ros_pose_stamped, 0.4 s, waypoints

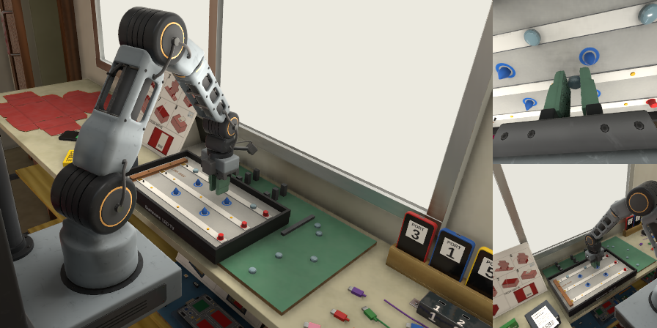R 450 99 83, 0 -1 -100, 1 -100 1, 16. Base. Camera -227 -667 698, 63 62 -47, 72 -69 6
pose: {position: {x: 0.4499, y: 0.0985, z: 0.0834}, orientation: {x: 1.000, y: 0.005, z: 0.001, w: 0.003}}
gripper: {position: 0.0163}
base: {forward: 0.0000, left: 0.0000, turn_left: 0.000}

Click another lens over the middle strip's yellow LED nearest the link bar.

pose: {position: {x: 0.4280, y: 0.2221, z: 0.0811}, orientation: {x: 1.000, y: 0.005, z: 0.000, w: 0.000}}
gripper: {position: 0.0000}
base: {forward: -0.0001, left: 0.0000, turn_left: 0.000}
